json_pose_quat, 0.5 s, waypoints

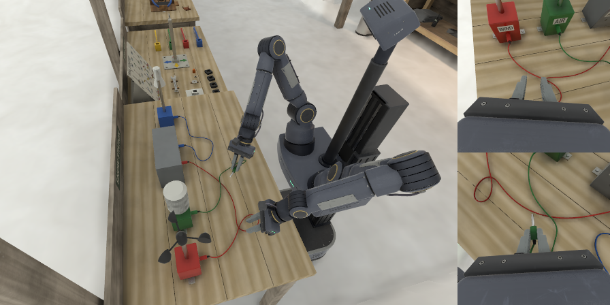R 432 -42 85, 36 38 -85, 72 -70 -1, 14. L 463 258 127, 60 -19 -78, -30 -96 0, 29. Base. Camera 668 621 1010, -19 -62 -76, -97 26 3
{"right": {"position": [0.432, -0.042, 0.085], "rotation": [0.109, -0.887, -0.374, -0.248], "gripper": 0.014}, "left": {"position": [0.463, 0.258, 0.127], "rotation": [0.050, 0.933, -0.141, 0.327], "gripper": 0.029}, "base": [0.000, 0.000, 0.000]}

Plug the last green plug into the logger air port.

{"right": {"position": [0.533, -0.094, 0.073], "rotation": [0.029, -0.949, -0.097, -0.298], "gripper": 0.000}}
